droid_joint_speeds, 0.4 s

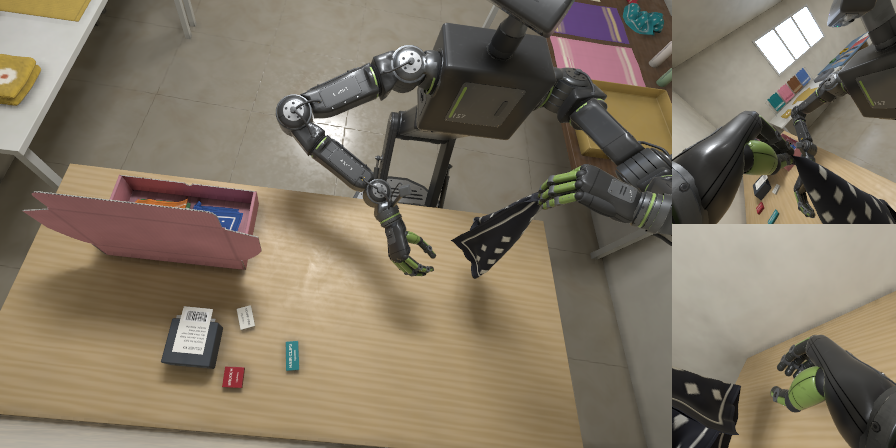R joints 63 64 -86 121 -8 -23 160, 503 -111 207, 27 90 -34, 96 -28 2, 24, tips 15 27 125, 21 66 125, 4 66 125, -12 67 122, -27 69 109. L joints 101 18 -58 52 144 -101 -57, 450 26 506, -25 -42 -87, 44 76 -49, 0, tips 13 -41 125, 21 -50 126, 4 -51 126, -13 -47 122, -27 -49 110. Torso joints 435. Base. Camera 841 -415 1082, -43 6 -90, -7 99 10

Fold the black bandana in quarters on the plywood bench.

[0.00, 0.00, 0.00, 0.00, 0.00, 0.00, 0.00, 0.74, 0.000, 0.000, 0.000, 0.000, 0.000, 0.000, 0.000, 0.000, 0.000, 0.000, 0.000, 0.000, 0.000, 0.000, 0.000, 0.00, 0.28, -0.11, 0.43, -0.06, 0.45, 0.26, 1.00, 0.000, 0.000, 0.000, 0.000, 0.000, 0.000, 0.000, 0.000, 0.000, 0.000, 0.000, 0.000, 0.000, 0.000, 0.000, -0.001, 0.000, 0.000, 0.000]
